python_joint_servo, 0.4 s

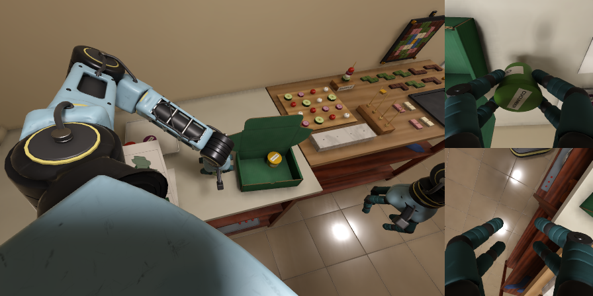R joints 86 41 -103 92 -94 74 150, 497 -181 208, -1 0 -100, 14 99 -1, 39, tips 18 -27 131, 19 28 132, -19 28 131, -19 -27 131. L joints 72 67 -115 130 40 -74 37, 338 280 132, 20 22 -95, -75 66 0, 33, tips 19 24 130, 19 -25 131, -19 -28 131, -19 27 131. Torso joints 912. Base. Head 41 56. Camera 107 48 740, 42 37 -83, 66 -75 0
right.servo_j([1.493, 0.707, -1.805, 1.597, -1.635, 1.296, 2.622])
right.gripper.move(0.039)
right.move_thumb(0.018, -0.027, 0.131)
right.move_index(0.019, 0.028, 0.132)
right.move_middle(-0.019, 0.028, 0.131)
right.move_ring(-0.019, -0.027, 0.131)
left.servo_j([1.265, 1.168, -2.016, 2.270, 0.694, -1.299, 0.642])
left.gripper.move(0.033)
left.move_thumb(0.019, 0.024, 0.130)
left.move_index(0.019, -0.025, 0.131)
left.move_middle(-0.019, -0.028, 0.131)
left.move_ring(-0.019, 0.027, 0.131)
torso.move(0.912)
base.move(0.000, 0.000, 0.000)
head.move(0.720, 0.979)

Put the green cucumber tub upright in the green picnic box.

right.servo_j([1.494, 0.711, -1.805, 1.604, -1.636, 1.296, 2.625])
right.move_ring(-0.019, -0.028, 0.130)
left.servo_j([1.312, 0.799, -1.911, 1.847, 0.928, -1.247, 0.468])
left.gripper.move(0.018)
left.move_thumb(0.018, 0.010, 0.126)
left.move_index(0.019, -0.002, 0.123)
left.move_middle(-0.019, -0.004, 0.123)
left.move_ring(-0.019, 0.004, 0.123)
